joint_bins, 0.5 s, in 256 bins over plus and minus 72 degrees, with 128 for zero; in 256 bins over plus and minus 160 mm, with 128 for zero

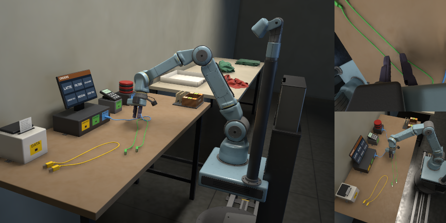R joints 0 26 13 98 4 68 -93, 542 162 81, -7 42 -91, 95 -25 -19, 19. Torso joints 343. Base. Camera -114 1459 583, 34 -89 -31, -93 -37 6

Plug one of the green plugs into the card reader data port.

108 134 136 121 115 142 121 69 128 128 128 128
